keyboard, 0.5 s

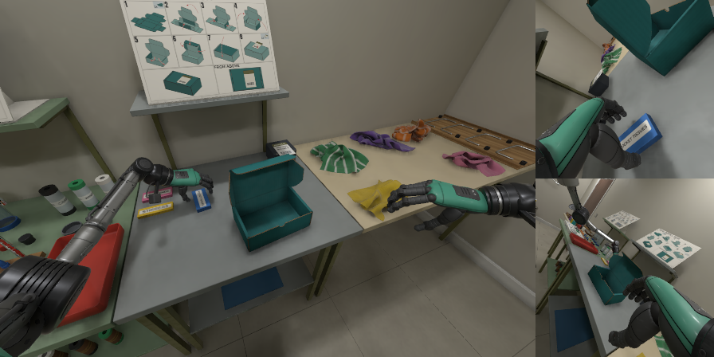R 337 373 305, -45 88 19, -81 -48 32, 70, tips 15 4 124, 21 89 125, 4 89 125, -13 90 122, -27 92 108. L -261 512 527, 5 97 25, -90 16 -41, 71, tips 15 -4 125, 21 -90 126, 4 -90 125, -13 -91 122, -28 -92 108. Base. Head 4 38. Camera 560, 0 64 77, 100 0 0

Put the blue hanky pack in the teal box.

L> a1 f33 w1 k2 q1 j4 x1
